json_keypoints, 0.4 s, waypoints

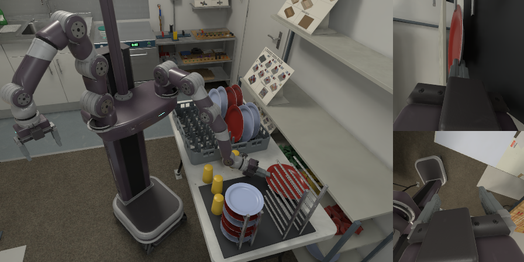R 128 -446 439, 0 -1 -100, 0 -100 1, 94. L 641 362 55, 82 48 -30, -26 -15 -95, 4. Base. Camera 955 -538 1083, -52 56 -65, 72 70 3
{"right": {"points": [127.7, -444.9, 559.3, 127.5, -388.6, 438.9, 127.5, -502.6, 439.6]}, "left": {"points": [542.5, 304.3, 90.7, 638.2, 360.3, 43.4, 644.4, 363.8, 66.2]}, "base": [0.0, 0.0, 0.000]}

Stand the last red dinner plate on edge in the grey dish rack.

{"right": {"points": [127.3, -444.6, 559.4, 127.1, -388.4, 439.0, 127.1, -502.4, 439.8]}, "left": {"points": [523.7, 367.4, 185.9, 617.7, 411.2, 124.7, 627.5, 409.9, 142.1]}, "base": [0.0, -0.1, 0.000]}
